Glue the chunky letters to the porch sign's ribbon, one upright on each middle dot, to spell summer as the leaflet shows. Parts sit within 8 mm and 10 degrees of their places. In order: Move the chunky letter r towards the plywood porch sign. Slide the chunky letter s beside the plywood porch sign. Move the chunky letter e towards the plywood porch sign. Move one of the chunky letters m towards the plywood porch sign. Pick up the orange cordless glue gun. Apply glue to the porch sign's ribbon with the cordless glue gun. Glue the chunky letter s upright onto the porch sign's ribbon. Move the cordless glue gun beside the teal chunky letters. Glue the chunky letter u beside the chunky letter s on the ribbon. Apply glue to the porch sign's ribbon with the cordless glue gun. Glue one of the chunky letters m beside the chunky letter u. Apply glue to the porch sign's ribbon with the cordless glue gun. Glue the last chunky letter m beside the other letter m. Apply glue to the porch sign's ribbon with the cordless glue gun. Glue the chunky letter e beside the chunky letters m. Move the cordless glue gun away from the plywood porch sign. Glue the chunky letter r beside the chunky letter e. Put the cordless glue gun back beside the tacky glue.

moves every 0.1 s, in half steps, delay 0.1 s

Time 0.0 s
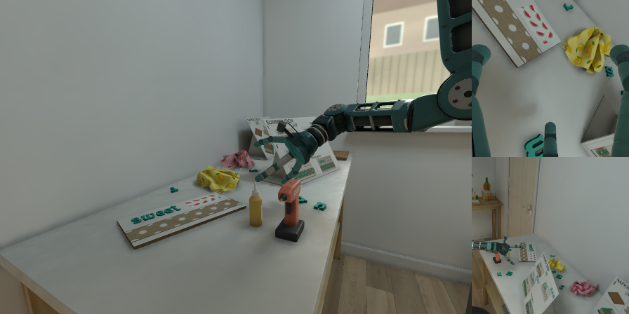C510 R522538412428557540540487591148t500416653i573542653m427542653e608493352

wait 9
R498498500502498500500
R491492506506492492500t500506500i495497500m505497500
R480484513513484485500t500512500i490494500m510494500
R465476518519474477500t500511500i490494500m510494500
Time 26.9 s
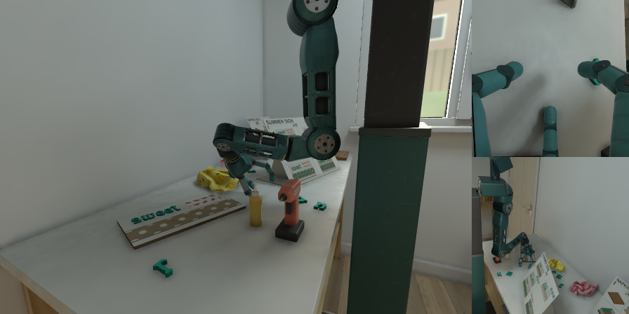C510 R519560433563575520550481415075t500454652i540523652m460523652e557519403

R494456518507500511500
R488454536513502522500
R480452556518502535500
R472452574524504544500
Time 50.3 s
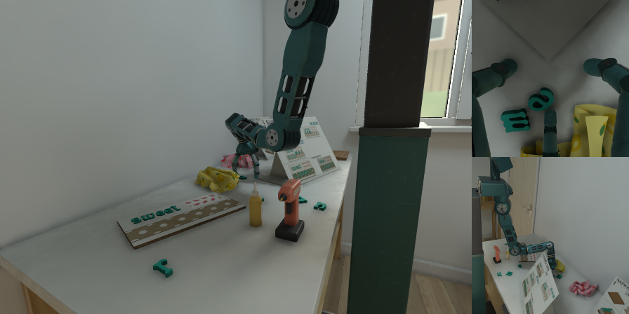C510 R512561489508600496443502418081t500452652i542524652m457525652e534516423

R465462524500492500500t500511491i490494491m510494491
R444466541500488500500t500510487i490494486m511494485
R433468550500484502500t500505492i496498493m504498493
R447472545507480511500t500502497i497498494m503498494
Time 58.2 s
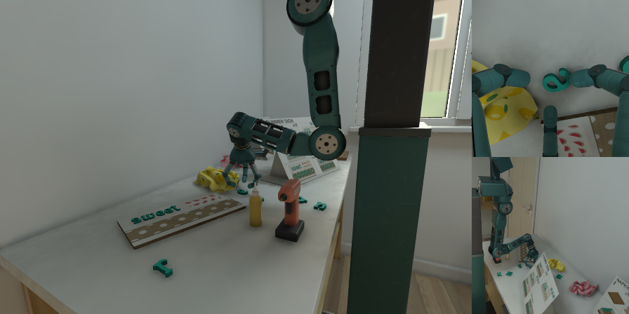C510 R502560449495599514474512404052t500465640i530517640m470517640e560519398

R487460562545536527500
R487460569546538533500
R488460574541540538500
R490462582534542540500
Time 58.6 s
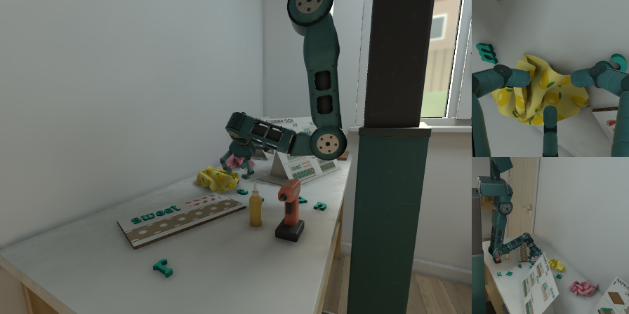C510 R500553462483589543449530419053t500465640i530517640m470517640e561519398

R490462592521544540500
R490466601509548539500
R487478604488548529500
R482494601469548517500
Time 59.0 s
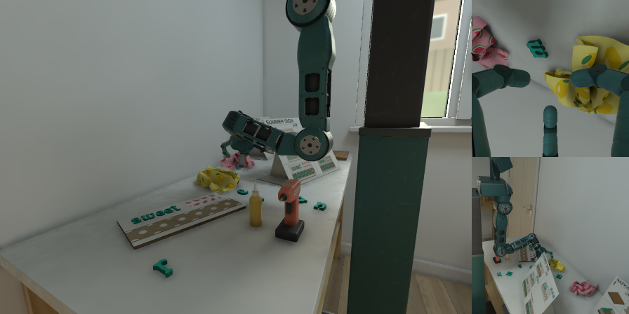C510 R497545485478578559416516448053t500465640i530517640m470517640e547520405

R481514588454542504500
R484532573444536496500
R490546556445528492500
R493552543449522491500
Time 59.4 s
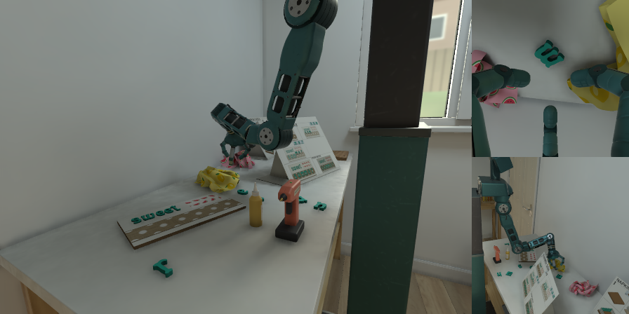C510 R494551500491595531405501470053t500465640i530517640m470517640e525512429

R497552531455518490500
R497546525461514490500
R500536516472510492500
R500524510483506496500
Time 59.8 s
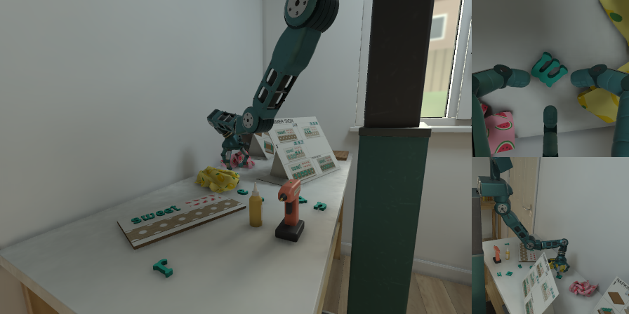C510 R494561505499600504402500480053t500465640i530517640m470517640e516501447

R503512503491504498500
R502502500
hold
hold
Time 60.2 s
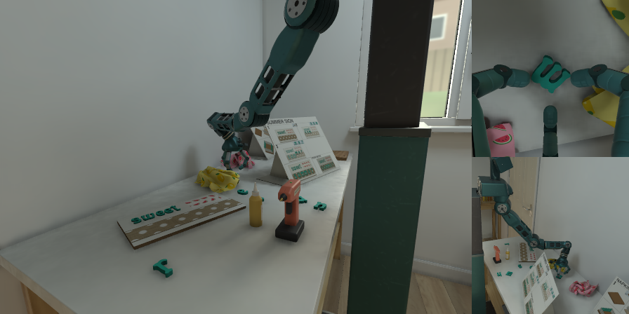C510 R494562506500600500402500482053t500465640i530517640m470517640e515498449

R500512500
R500524500
R500528500
R500526500
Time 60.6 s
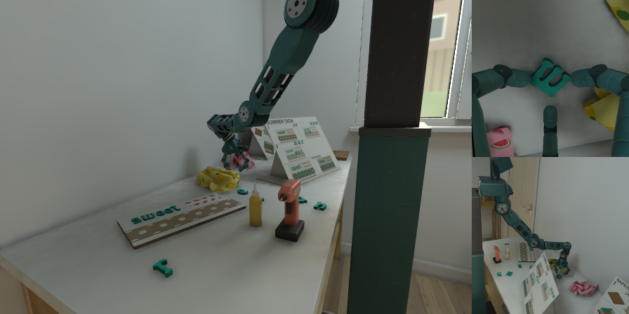C510 R494566506500600500402500482053t500465640i530517640m470517640e515498450

R500522500
R500518500
R500510500
hold
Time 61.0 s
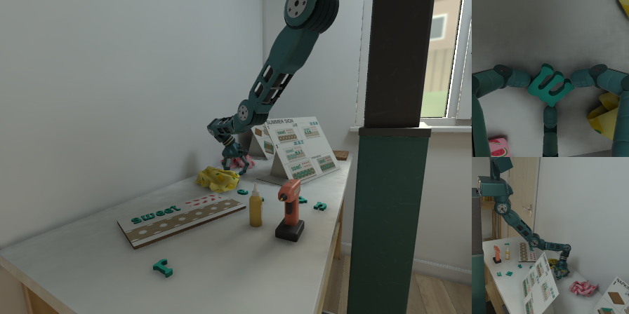C510 R494570506500600500402500482052t500465640i530517640m470517640e514497450

hold
R500508500t500506496i495497496m504498496
R500510500t500512496i491495496m509495496
Rt500508498i493496498m506496498
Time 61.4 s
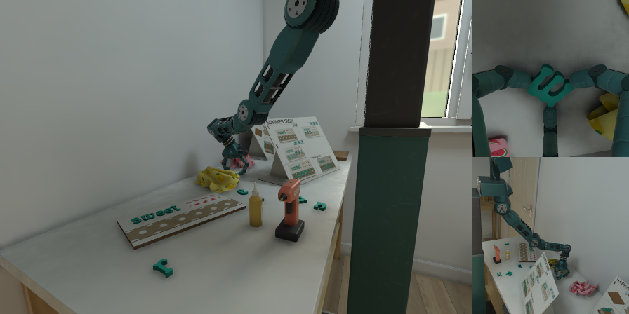C510 R494570506500600500402500482045t500471637i527516637m473516637e514497451

Rt500498501i499499501m501499501
Rt500498499i496498499m504498499
Rt500500499
hold
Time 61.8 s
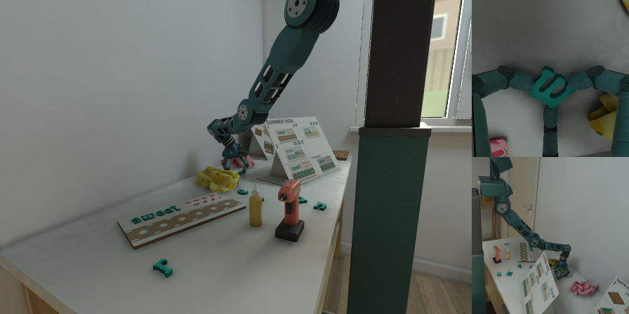C510 R494570506500600500402500482045t500470637i527516638m473516638e514497451

hold
R502492498i495497499m505497499
R502480498500500500500
R502468498503498503500i495497498m505497498
R502462491506496507500
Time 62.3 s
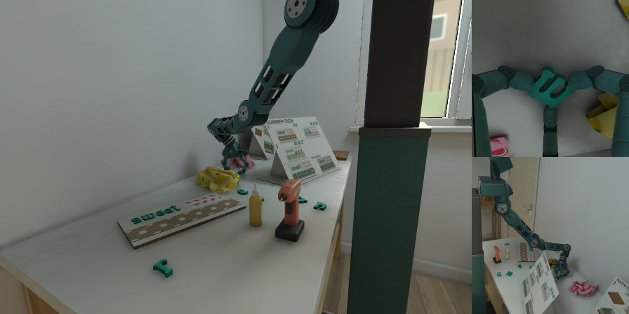C510 R494568506500600500402500482045t500470637i527516638m473516638e515499449

R502454483510494510500
R499448476516492515500
R492444463521488520500
R483440451526484525500
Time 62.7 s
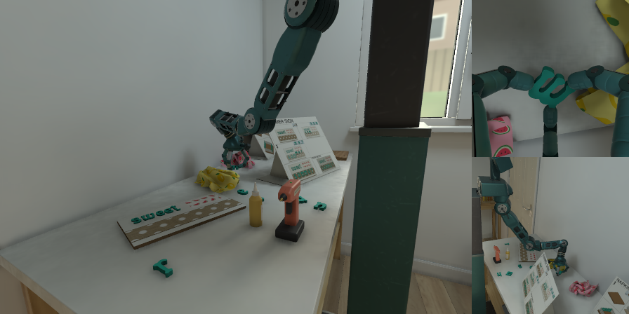C510 R494558502490599510403493477045t500470637i527516638m473516638e522508438

R467442436529480528500
R451444421529478530500
R437452412531474528500
R430458407530474524500
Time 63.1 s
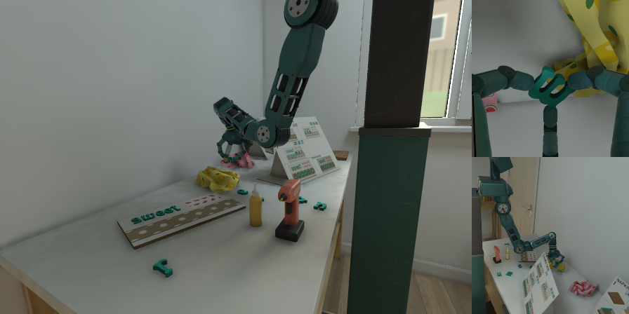C510 R487547491471593525409482463045t500470637i527516638m473516638e529515425

R425462404527472520500
R425464402524472517500
R426466400522472514500
R428468399520472508500
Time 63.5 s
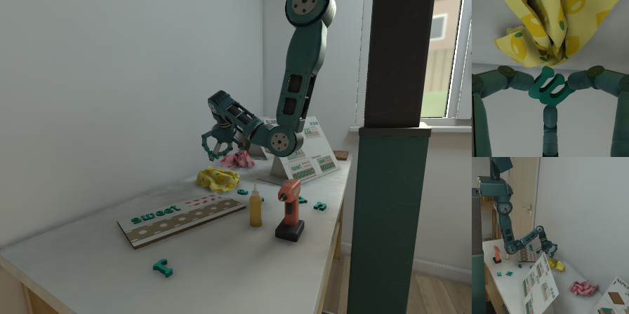C510 R469537468451579536423480440045t500470637i527516638m473516638e536519409

R430470399517472504500
R430470397516470500500
R429472395516470496500
R429476395515472495500
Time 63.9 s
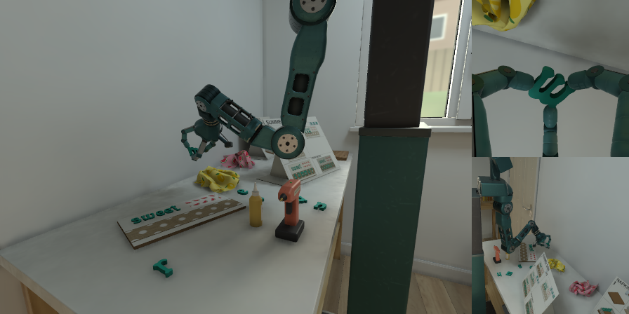C510 R454530447442574536437488423045t500470637i527516638m473516638e532518405

R431482397512472491500
R436488400511472487500
R446494416509476486500
R459500436505480487500
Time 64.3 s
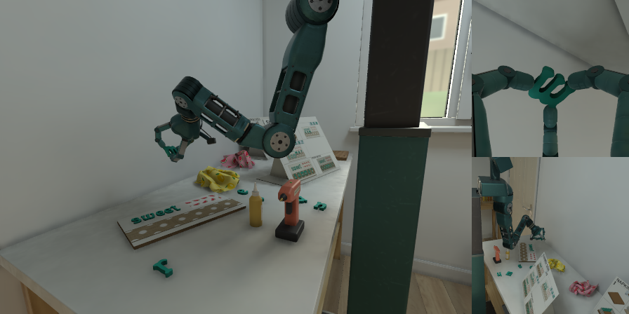C510 R440527425442575532453501412045t500470637i527516638m473516638e522515399

R478502464502488491500
hold
hold
hold
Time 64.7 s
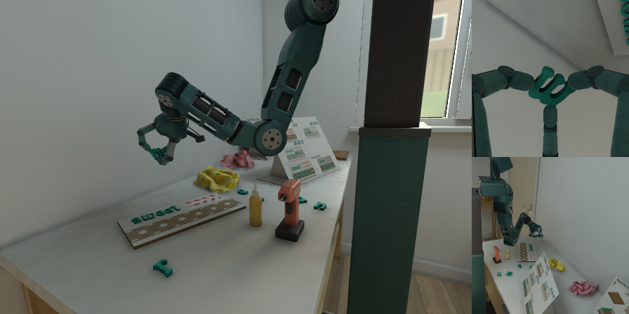C510 R436527419444577529460505409045t500470637i527516638m473516638e519514397

R500500500
B500500499
B498500494
B494500485
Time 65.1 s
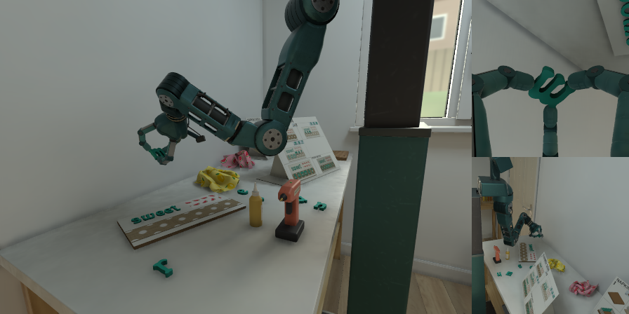C510 R436527419444577529459505409045t500470637i527516638m473516638e519514398

B489500474
R504498501 B484501464
B479501453
R502498502 B475501445
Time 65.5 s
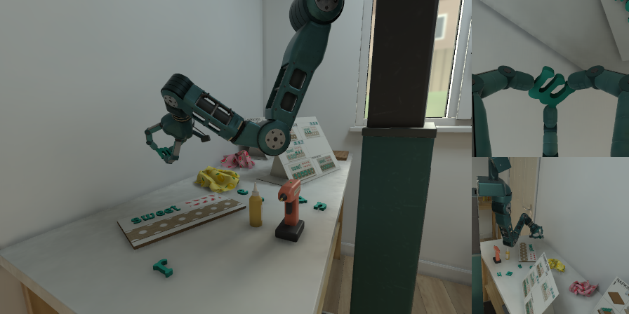C510 R443527426446577533452504412045t500470637i527516638m473516638e525514398

B472502437
B469502430
B467502426
R502500500 B465502422
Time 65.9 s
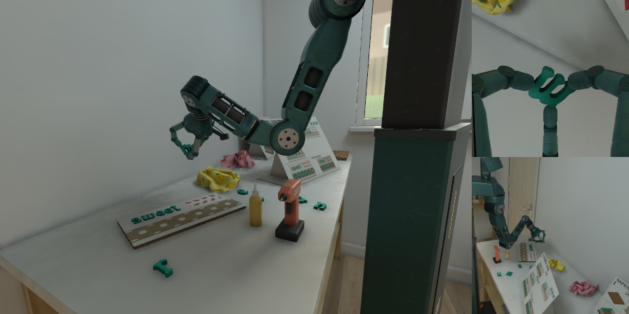C510 R461527440453577543436504423045t500470637i527516638m473516638e536514397

B463503418
B463503417
B463503418
B464503421
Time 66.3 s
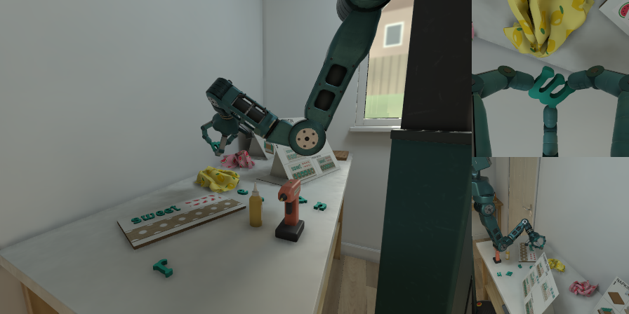C510 R487527453465577553420504440045t500470637i527516638m473516638e550514393

B466503425
Ri494498498 B469502429
Ri494498497 B471502436
Ri494498497m506498497 B474502442
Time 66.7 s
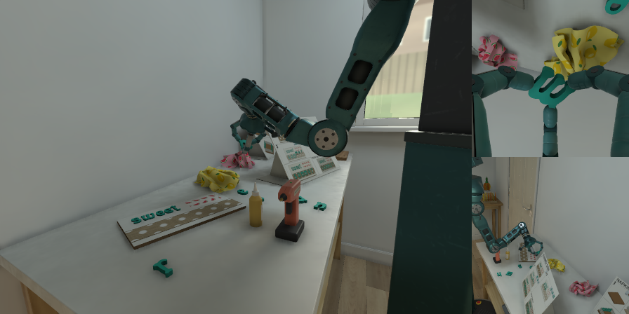C510 R512527458477577559409504459045t500470637i527516638m473516638e560514386

R498500500i494498497m506498497 B477502450
Ri495498498m506498498 B482501460
Ri495498498m505498498 B486501471
Ri494498498m505498498 B491501480
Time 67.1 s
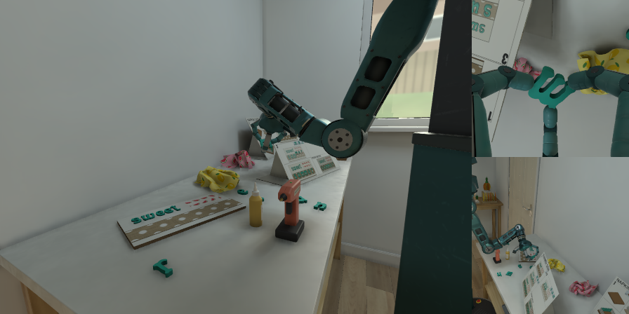C510 R528527459486577562404504472045t500470637i527516638m473516638e565514381

R497502503i494498498m505498498 B495501490
R496500501i494498498m506498498 B494501500
R498500500i494498498m506498498 B484500508
Ri494498498m506498498 B469500516
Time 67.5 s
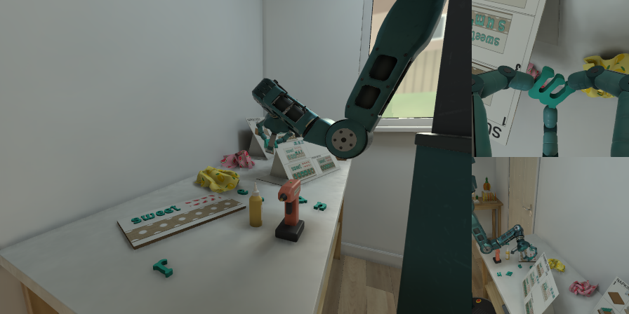C510 R531527458487577562403504475045t500470637i527516638m473516638e566514378

Ri494498498m506498498 B456500524
Ri494498498m506498498 B446499530
R500496490i494498498m506498498 B439498535
Ri494498498m506498498 B436498535
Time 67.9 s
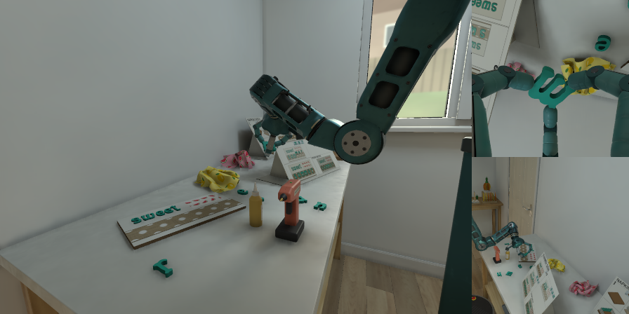C510 R525527438484577561405504470045t500470637i527516638m473516638e564514362

Ri494498498m506498498 B438498533
Ri494498498m506498498 B442498531
Ri494498498m506498498 B449498528
Ri494498498m506498498 B460499521
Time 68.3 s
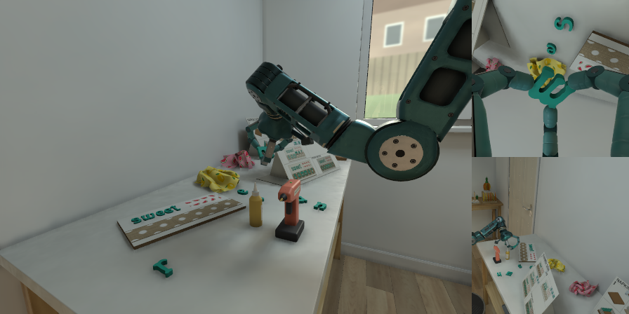C510 R517527402478577560409505460045t500470637i527516638m473516638e564514328

Ri494498498m506498498 B474499513
R500504508i494498498m506498498 B488499506
R500504510i494498498m506498498
Ri494498498m506498498
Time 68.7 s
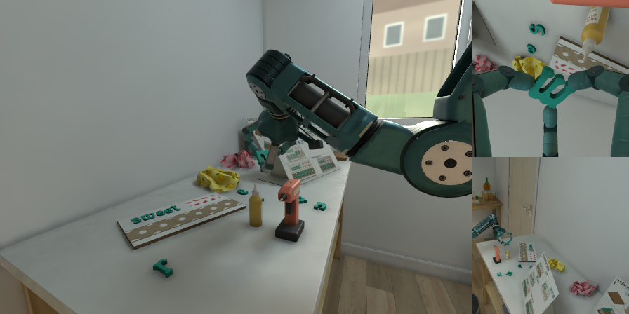C510 R515526389475577559410505457045t500470637i527516638m473516638e564514320

Ri494498498m506498498
Ri494498498m506498498
Ri494498498m506498498
Ri494498498m506498498
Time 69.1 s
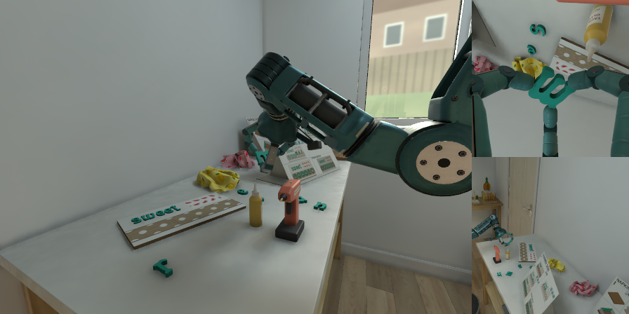C510 R516527390476577559410504457045t500470637i527516638m473516638e565514321

Ri494498498m506498498
Ri494498498m506498498
Ri494498498m506498498
Ri494498498m506498498
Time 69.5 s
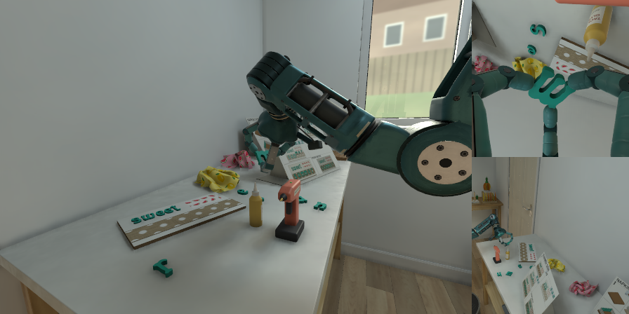C510 R516527390476577559410504457045t500470637i527516638m473516638e565514321

R495500495502496502500i494498498m506498498
R481502488505488505500i494498498m506498498
R464508477508478508500i494498498m506498498
R445512465512470508500i494498498m506498498
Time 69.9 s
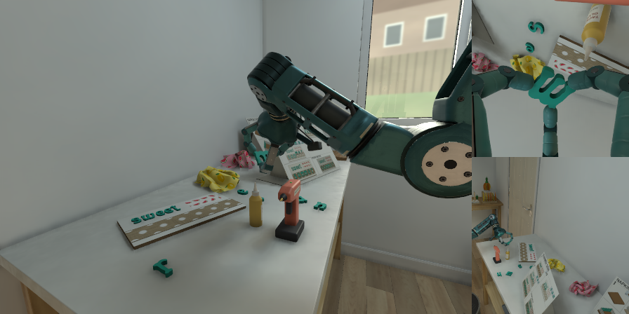C510 R513527389471575559412504452045t500470637i527516638m473516638e567515318

R428518453515464501500i494498498m506498498
R414528448514460489500i494498498m506498498
R413542450505462476500i494498498m506498498
R423554458490470463500i494498498m506498498
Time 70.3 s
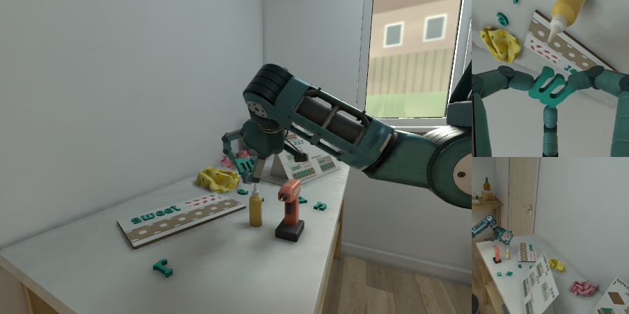C510 R497532379458572556428512431045t500470637i527516638m473516638e565515314

R435564468476476456500i494498498m506498498
R447570475466480457500i494498498m506498498
R459572481460484458500i494498498m506498498
R467572483459486462500i494498498m506498498
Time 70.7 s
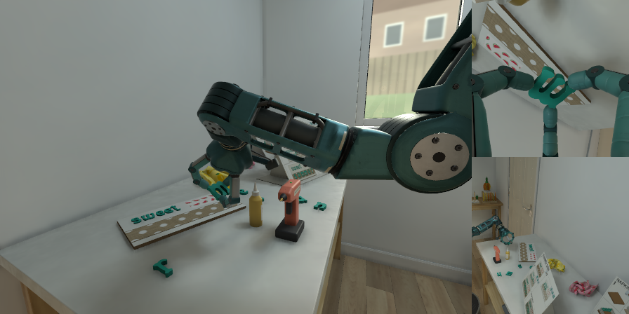C510 R484547372475590535446517418045t500470637i527516638m473516638e549508319

R474568483462486468500i494498498m506498498
R480562486465488473500i494498498m506498498
R487550489471490480500i494498498m506498498
R491536490478492486500i494498498m506498498
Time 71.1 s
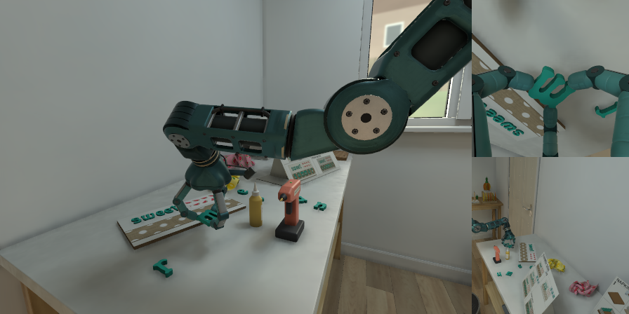C510 R480559368493599511455507411045t500470637i527516638m473516638e538499324

R497526495488496492500i494498498m506498498
R498524498i494498498m506498498
R500524500i494498498m506498498
R502522498i494498498m506498498
